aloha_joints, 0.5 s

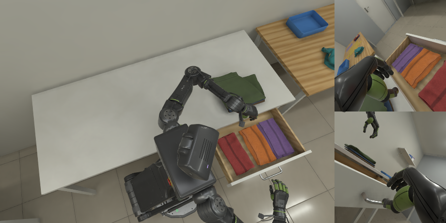R joints 51 58 -99 64 32 63 37, 495 -282 769, 43 68 -59, 36 48 80, 32, tips 15 23 125, 21 70 126, 4 70 126, -12 70 121, -28 73 110. L joints 81 42 -73 120 55 -80 56, 481 93 976, 8 -1 -100, -94 34 -8, 34, tips 15 -22 124, 21 -71 125, 4 -71 125, -13 -72 122, -28 -74 110. Torso joints 373. Base. Camera -107 -155 2066, 16 40 -90, 91 -41 -2
[1.421, 0.741, -1.280, 2.097, 0.957, -1.392, 0.976, 0.35, 0.015, -0.022, 0.124, 0.021, -0.071, 0.125, 0.004, -0.071, 0.125, -0.013, -0.072, 0.122, -0.028, -0.074, 0.110, 0.898, 1.016, -1.728, 1.113, 0.565, 1.102, 0.652, 0.34, 0.015, 0.023, 0.125, 0.021, 0.070, 0.126, 0.004, 0.070, 0.126, -0.012, 0.070, 0.121, -0.028, 0.073, 0.110, 0.373, 0.000, 0.000, 0.000]

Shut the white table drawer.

[1.438, 0.747, -1.264, 2.101, 0.985, -1.407, 0.968, 0.36, 0.015, -0.023, 0.125, 0.021, -0.072, 0.125, 0.004, -0.071, 0.125, -0.013, -0.072, 0.122, -0.028, -0.074, 0.110, 0.848, 0.914, -1.717, 0.927, 0.562, 1.232, 0.654, 0.33, 0.015, 0.023, 0.125, 0.021, 0.070, 0.126, 0.004, 0.070, 0.126, -0.012, 0.070, 0.121, -0.028, 0.074, 0.109, 0.374, 0.000, 0.000, 0.000]
